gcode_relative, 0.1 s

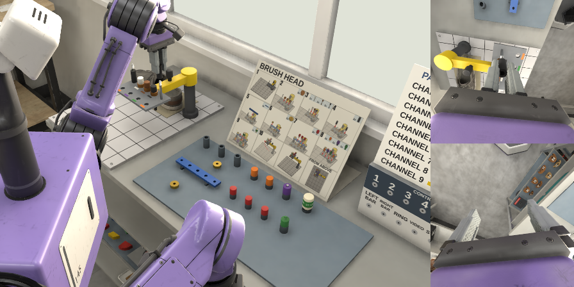R 380 -188 333, 0 0 -100, 0 100 0, 94. L 185 687 305, 0 -1 -100, -71 -70 0, 17. Base. Camera 398 -591 1001, -3 79 -61, 100 3 0

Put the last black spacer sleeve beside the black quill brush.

T2 G91 G1 X-0.1 Y-0.8 Z-0.7 A0.0 B0.0 C0.0 S0.0
